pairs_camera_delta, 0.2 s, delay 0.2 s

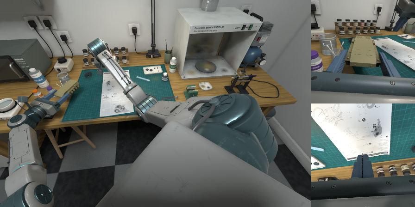R -266 -201 820, -2 24 97, -100 2 -2, 0. L -495 -51 711, 31 -66 68, 95 23 -20, 68. Camera 582, 0 -66 -75

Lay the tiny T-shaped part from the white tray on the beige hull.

R: position x=-97 y=+27 z=-45 rotation rx=+0.0 ry=+3.8 rz=+4.2 | L: position x=+0 y=+0 z=+0 rotation rx=+0.1 ry=+0.0 rz=+0.0 grip=-5
